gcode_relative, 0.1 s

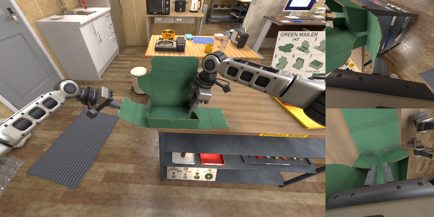R 514 -132 909, 2 18 -98, -100 2 -1, 18. L 528 188 897, 33 -61 -72, 1 77 -64, 0. Base. Head 0 46. Camera 120 0 1302, 70 -1 -72, -1 -100 0

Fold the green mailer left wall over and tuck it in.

T1 G91 G1 X0.0 Y0.0 Z0.0 A0.0 B0.0 C0.0 S20.1
T2 G91 G1 X-0.6 Y-11.5 Z11.9 A2.0 B0.0 C0.0 S0.0
